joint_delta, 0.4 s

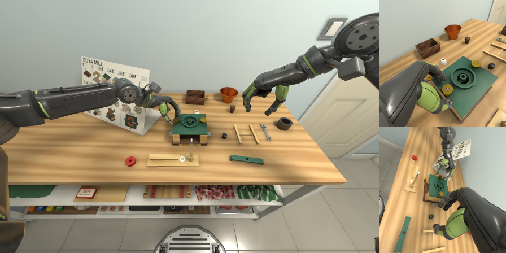R joints 90 62 -60 107 110 -82 -15, 428 -212 243, 0 1 -100, 43 90 1, 40, tips 15 19 124, 24 74 125, 7 75 125, -10 41 66, -21 39 59. L joints 99 43 -105 96 98 -36 39, 537 68 107, -18 -43 -88, -93 37 1, 43, tips 15 -19 124, 24 -75 125, 6 -79 126, -10 -40 65, -21 -39 59. Torso joints 408. Base. Head 0 46. Camera 104 -1 499, 70 0 -72, 0 -100 0

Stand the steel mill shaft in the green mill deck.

R499501500502500501501499t500500500i500500500m500500500r500500500l499500500 L557526497551487473563498t500500500i500500500m500505500r500500500l500500500 B500500500 E500500
